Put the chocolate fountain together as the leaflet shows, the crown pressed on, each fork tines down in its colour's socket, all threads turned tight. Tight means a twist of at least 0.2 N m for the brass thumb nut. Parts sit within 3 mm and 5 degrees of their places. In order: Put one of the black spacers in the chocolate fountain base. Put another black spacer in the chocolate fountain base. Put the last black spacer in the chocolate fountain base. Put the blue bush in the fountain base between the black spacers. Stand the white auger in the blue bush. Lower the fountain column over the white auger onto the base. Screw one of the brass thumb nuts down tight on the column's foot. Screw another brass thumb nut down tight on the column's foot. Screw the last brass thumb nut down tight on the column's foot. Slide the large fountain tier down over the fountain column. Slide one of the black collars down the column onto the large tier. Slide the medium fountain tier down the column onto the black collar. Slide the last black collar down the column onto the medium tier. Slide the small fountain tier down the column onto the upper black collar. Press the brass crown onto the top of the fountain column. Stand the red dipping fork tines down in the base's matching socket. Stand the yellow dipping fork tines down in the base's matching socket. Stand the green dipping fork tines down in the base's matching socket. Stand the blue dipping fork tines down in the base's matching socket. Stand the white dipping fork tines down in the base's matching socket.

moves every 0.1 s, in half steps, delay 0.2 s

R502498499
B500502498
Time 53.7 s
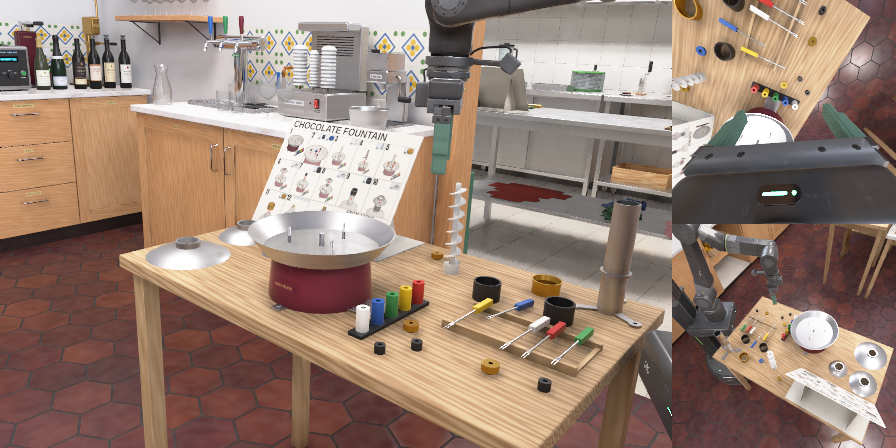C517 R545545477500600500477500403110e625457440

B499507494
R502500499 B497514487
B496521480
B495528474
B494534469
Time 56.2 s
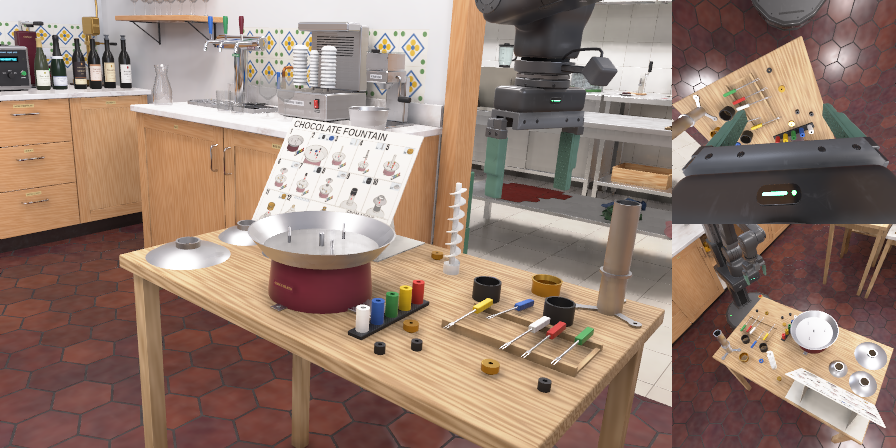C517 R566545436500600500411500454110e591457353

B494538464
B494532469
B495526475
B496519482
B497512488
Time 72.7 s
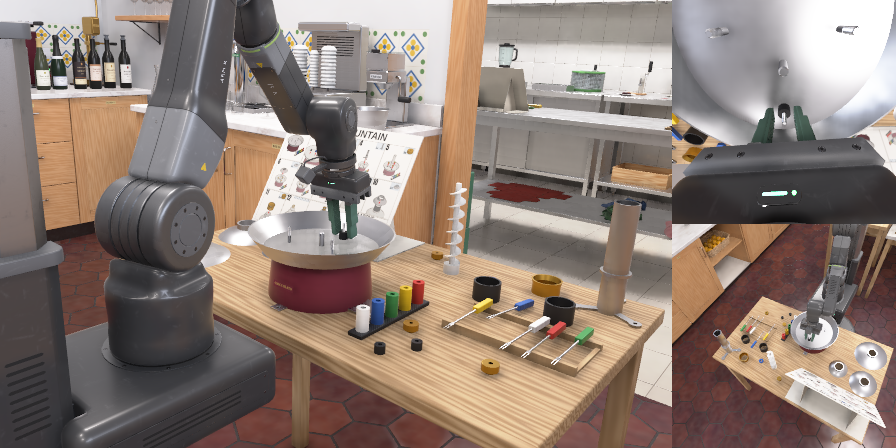C517 R511590531512598516421500561027e463461480

R519450419492520507500
R522464405490524510500
R523476399490526510500
R524488397491526509500
R522500396492524507500
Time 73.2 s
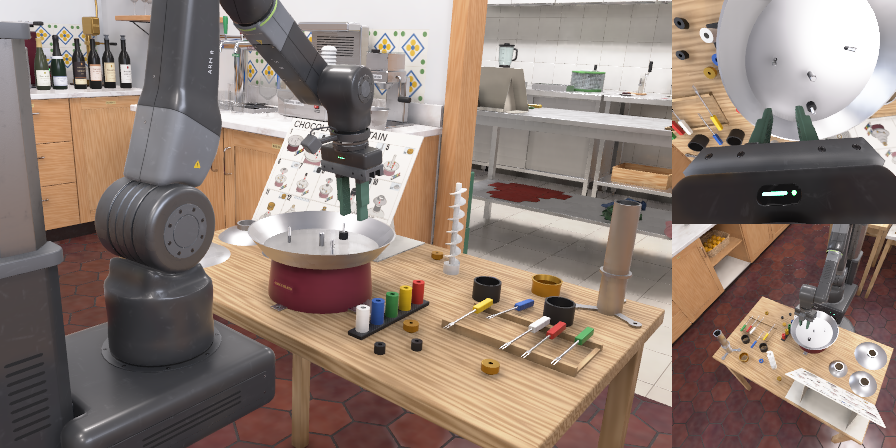C517 R515577513508599509432499573032e459456465

R521512398492524507500
R520524399493526508500
R518536403493526508500
R515548408493526510500
R513562416492526514500
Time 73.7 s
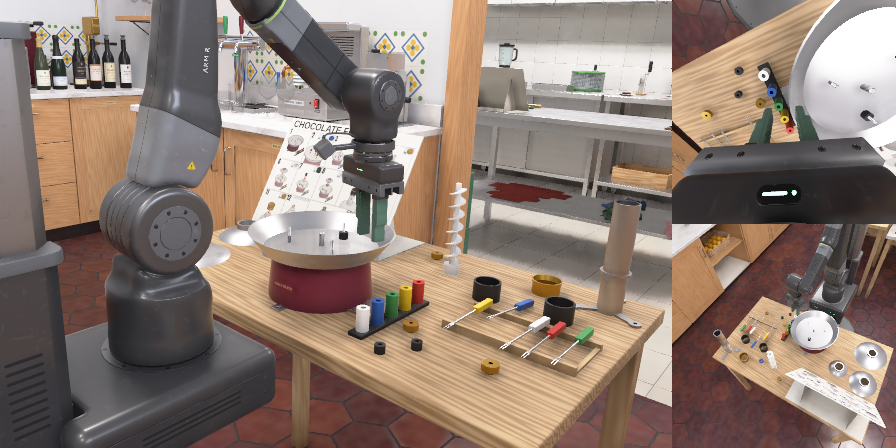C517 R521579486502600502451499587032e460455458

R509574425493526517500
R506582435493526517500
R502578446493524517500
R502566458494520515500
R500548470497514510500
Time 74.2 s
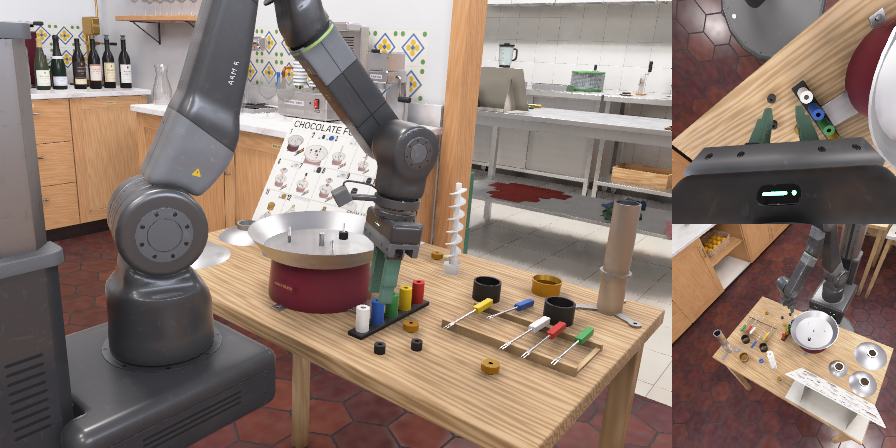C517 R524598465487599497474499596032e479461462

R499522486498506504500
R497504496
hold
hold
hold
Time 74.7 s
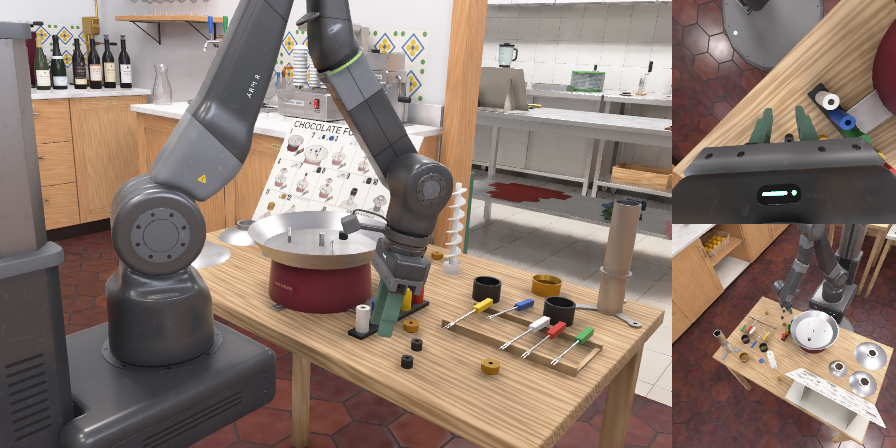C517 R524607460480598497482500598032e493467463

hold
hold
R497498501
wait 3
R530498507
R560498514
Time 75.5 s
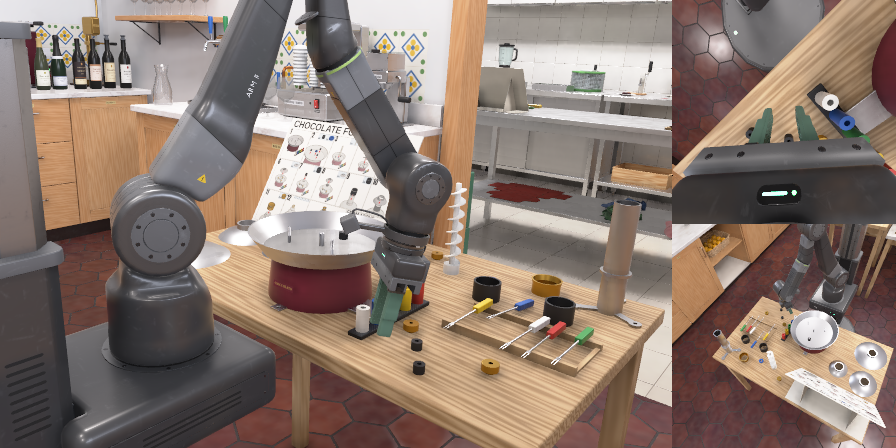C517 R524606460481598497482500598032e493467463

R568500516
R558500515
R534500509
hold
R498498499
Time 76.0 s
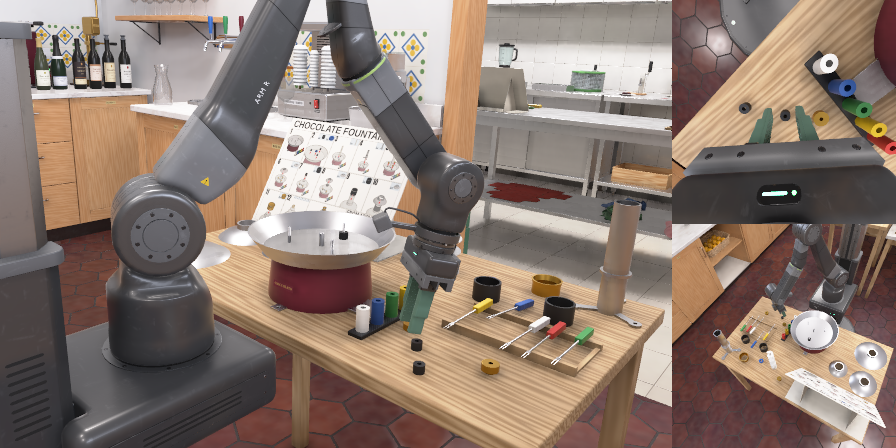C517 R537606463480598496482500598032e499471465

hold
hold
hold
R498520499500498500500
R498538499
R498542499
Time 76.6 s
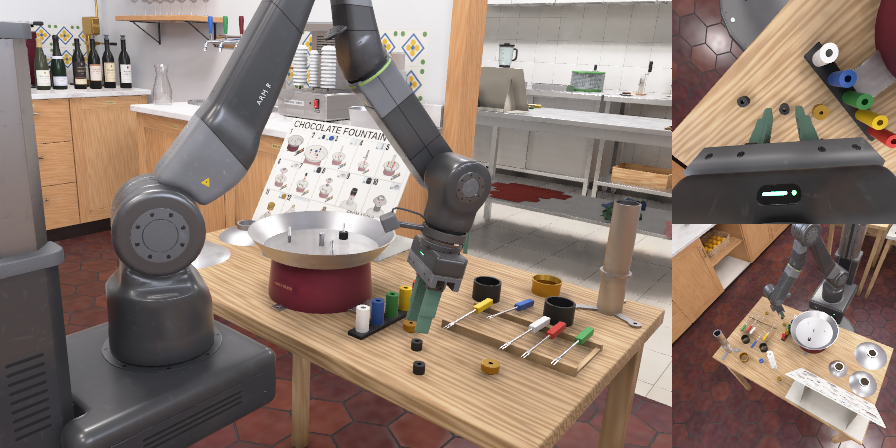C517 R539606464480598497482500598032e500471465

R497532501
R497518501
hold
R498500499
R498498499500500500468
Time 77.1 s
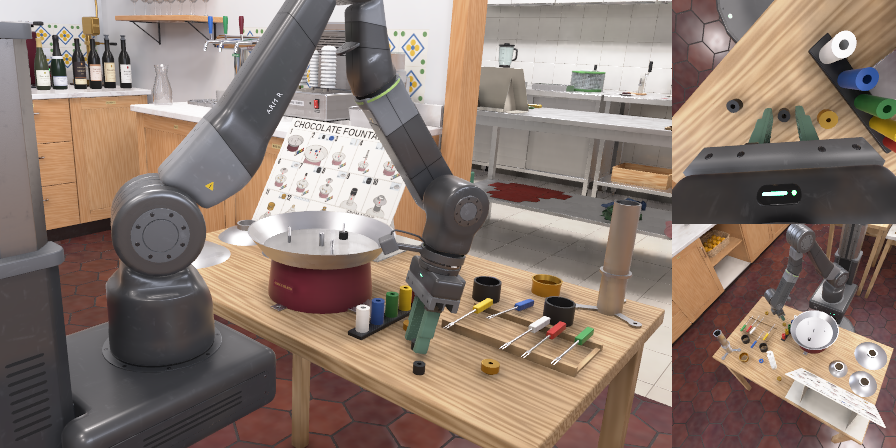C517 R539615464480598496481500598032e507476467

hold
hold
hold
R497494501
R496466503
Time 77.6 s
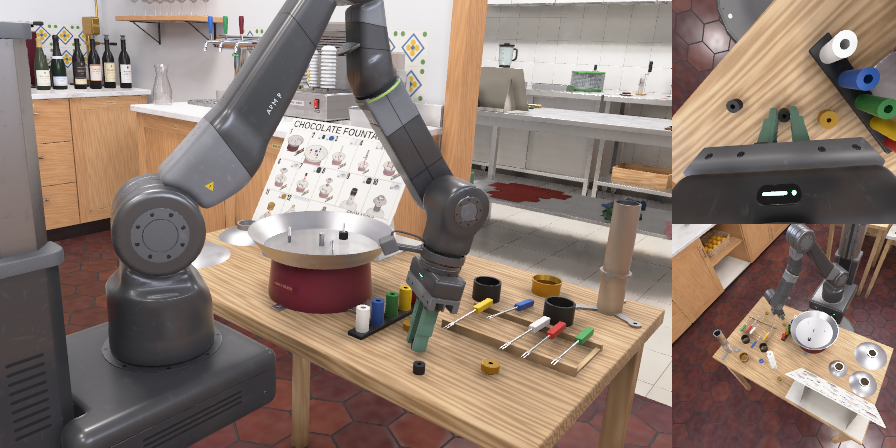C517 R539615464480598496481500598016e507476467

R490434506500496500500
R477412517499490502500
R462406532499484506500
R451410544498478508500
R444418549498474508500
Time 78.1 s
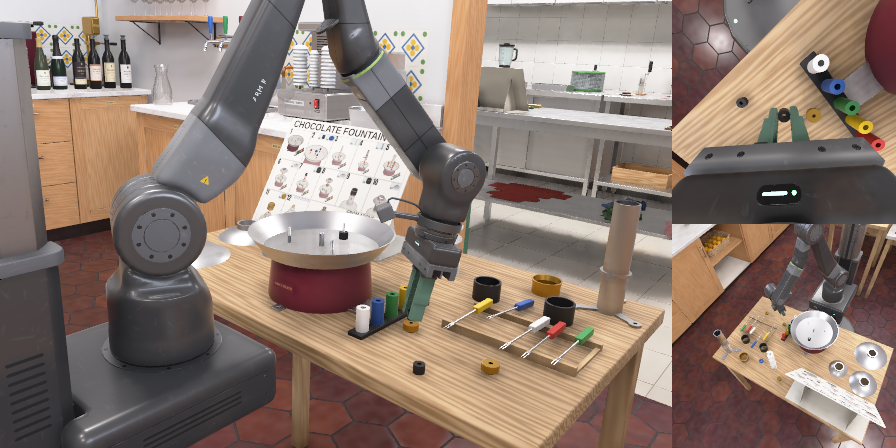C517 R536601466480598495476500597016e496469465

R437428557497470505500
R435436562499466502500
R432444568502464501500
R431450569503464499500
R429458573503464499500
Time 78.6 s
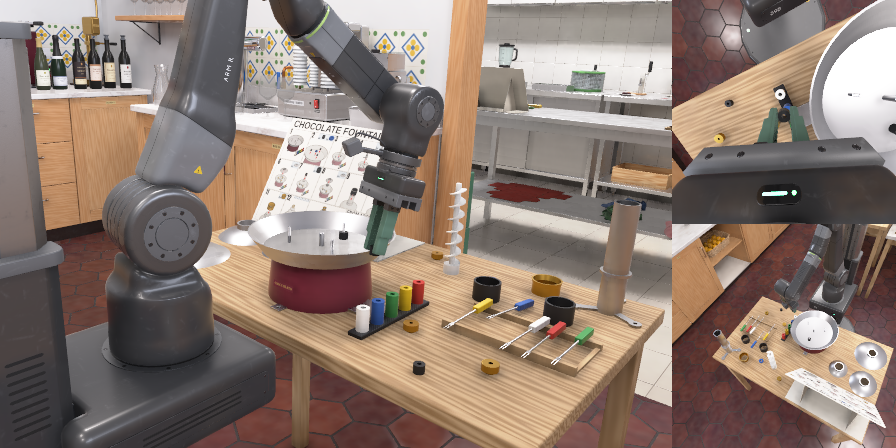C517 R520580482479597487450501587016e473459465

R428466575503464499500
R428474579503466499500
R429484582503468499500
R428494584504470500500
R430504583505472498500
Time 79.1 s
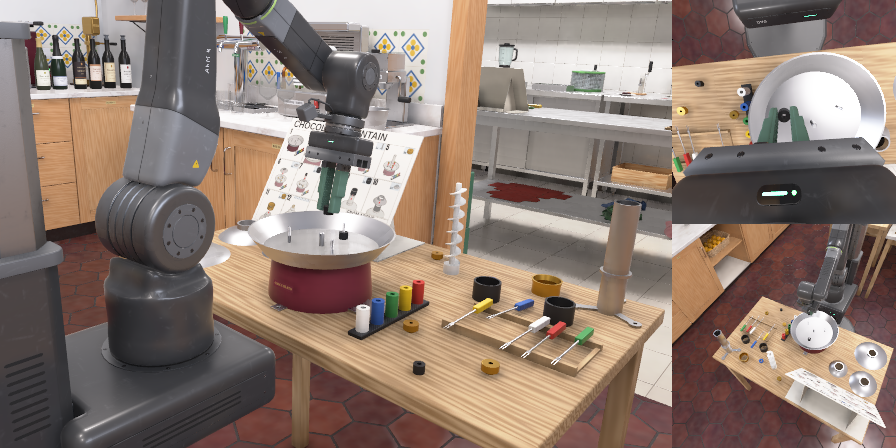C517 R500571502486597482424501565016e457456463

R441524572505476498500
R454544555504482500500
R473556533502490501500
R490556515
R498534504
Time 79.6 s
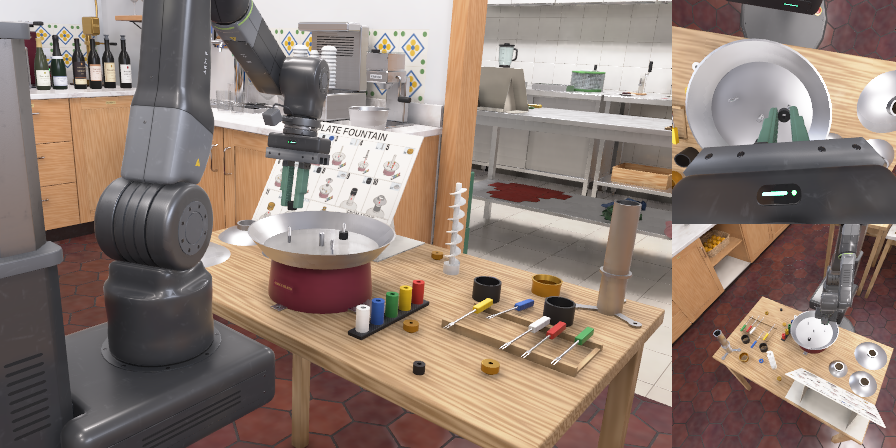C517 R485576520491598482412500547016e453457471

hold
R499500497
hold
hold
hold
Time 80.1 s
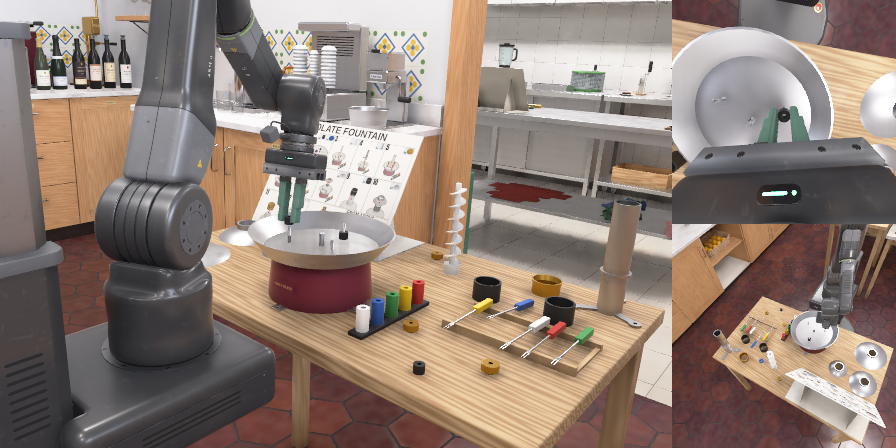C517 R484583521491598482412500547016e455459477

R501500498
hold
hold
R501498498
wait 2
R501502498503500499500
R501506498506500497500
R499510497506500497500
R498510499506500497500
R499510497
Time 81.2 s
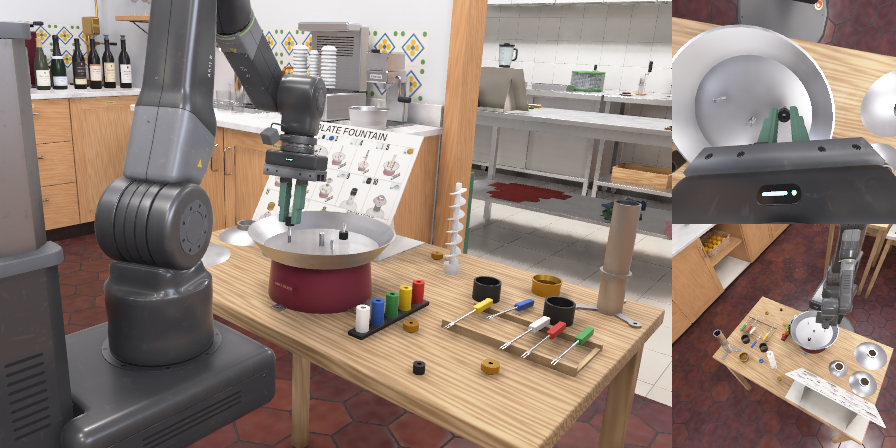C517 R484583521492598484412500547016e455459477

R498510495
R498512495
R498512495
R498512495
R498512495
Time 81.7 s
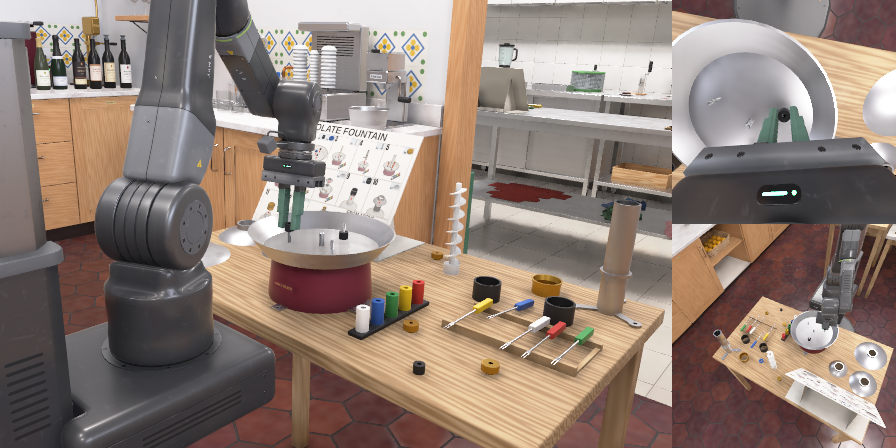C517 R484586521493599488412500547016e455459477

R498512495
R498512495496500503500
R500510496494500503500
R499510497494500503500
R499510497494500503500
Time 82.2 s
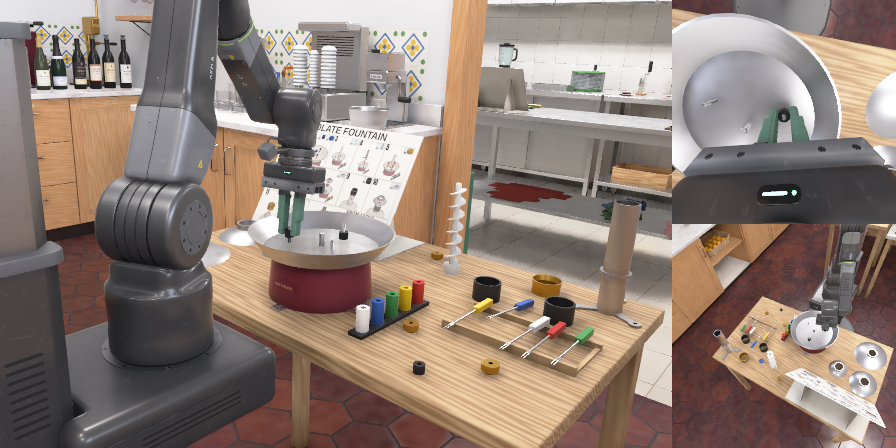C517 R484589521493599487411500547016e455460480

R501510498
R501508498
hold
hold
R499500497500500500511
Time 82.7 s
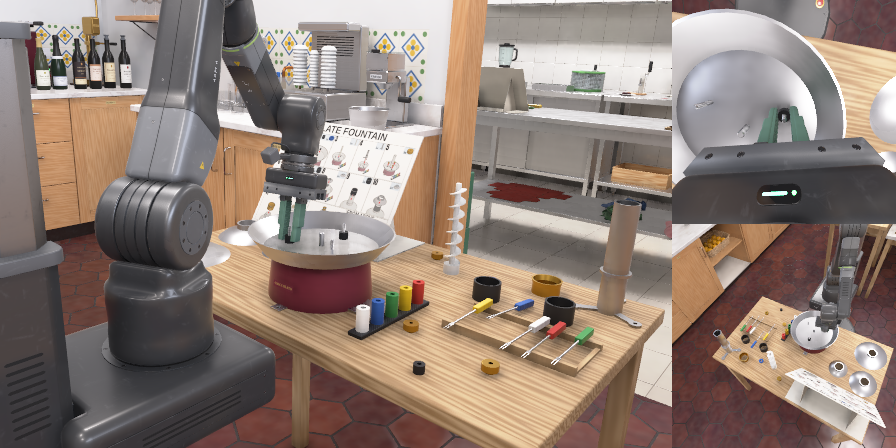C517 R484592521491598483412500547016e457462484

hold
hold
hold
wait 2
R500494500
R501468498
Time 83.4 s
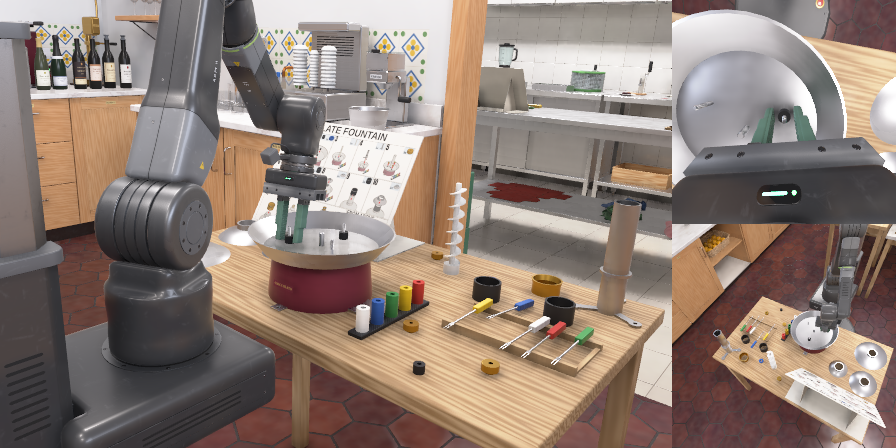C517 R484592521491598483412500547027e457462484

R505440491500502500505
R517434464501508498500
R532442433504516497500
R541456415504522497500
R547470409504526497500
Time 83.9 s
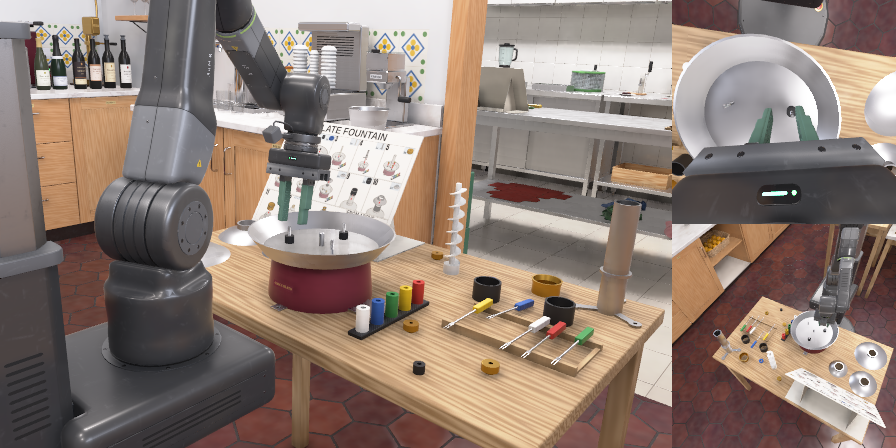C517 R487580516491598484414500550032e455458474

R548486407504528497500
R548498406502530496500
R552510408502530496500
R554520409501532498500
R554534413499534497500
